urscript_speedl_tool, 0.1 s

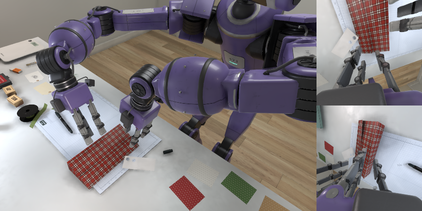R -195 547 462, 33 91 -27, -70 42 58, 27. L -60 558 475, -18 97 16, -75 -24 61, 39. Camera 632, 3 67 74, 100 -4 0

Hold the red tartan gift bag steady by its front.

speedl(in_tool([-0.015, -0.001, 0.082, 0.08, 0.08, 0.06]), a=5) # right
rq_move(201) # right
speedl(in_tool([-0.013, -0.009, 0.053, 0.00, 0.00, 0.00]), a=5) # left
rq_move(178) # left
